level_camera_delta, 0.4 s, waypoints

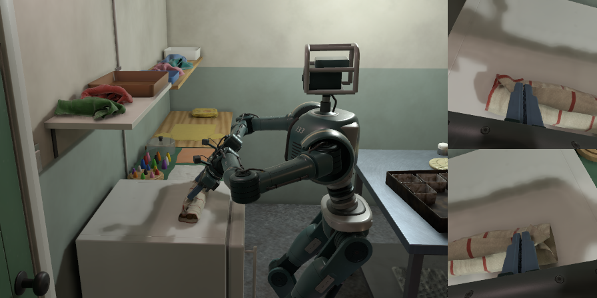R -103 685 1659, -67 74 4, 7 1 100, 2. L -121 685 1493, -66 75 6, 9 0 100, 2. Base. Camera 773, 0 32 95, 100 0 0

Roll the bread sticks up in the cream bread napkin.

R505504499500501503498 L504504499501500502498 B500500500
